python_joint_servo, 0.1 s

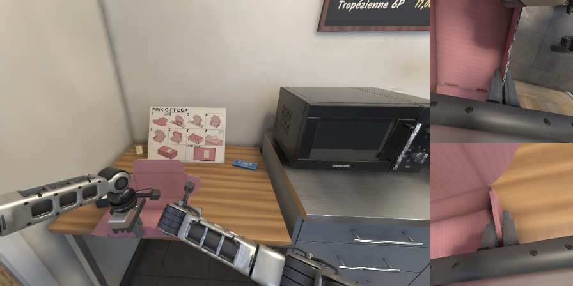R joints 40 2 -56 75 -8 -80 70, 574 -32 24, 68 -18 -71, -27 -96 -1, 7. L joints 79 24 -99 67 92 -69 -62, 532 122 29, -1 -12 -99, -97 26 -2, 2. Torso joints 419. Base. Camera 127 -21 523, 87 -21 -45, -23 -97 0
right.servo_j([0.700, 0.035, -0.976, 1.302, -0.135, -1.392, 1.221])
right.gripper.move(0.007)
left.servo_j([1.382, 0.422, -1.732, 1.174, 1.598, -1.209, -1.090])
left.gripper.move(0.002)
torso.move(0.419)
base.move(0.000, 0.000, 0.000)

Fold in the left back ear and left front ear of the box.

right.servo_j([0.700, 0.024, -0.976, 1.255, -0.141, -1.388, 1.236])
left.servo_j([1.380, 0.413, -1.733, 1.158, 1.613, -1.236, -1.127])
left.gripper.move(0.000)
